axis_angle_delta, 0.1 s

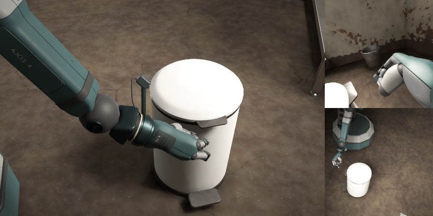R 231 -749 378, 63 -47 -62, -58 -82 4, 0, tips 21 44 80, 17 48 125, 6 43 74. Camera -227 -781 913, 70 19 -69, 25 -97 -1

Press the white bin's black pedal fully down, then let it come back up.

position: 0.0 0.0 -1.8; thumb: 0.0 0.0 0.1; index: 0.0 0.0 0.0; middle: 0.0 0.0 0.0
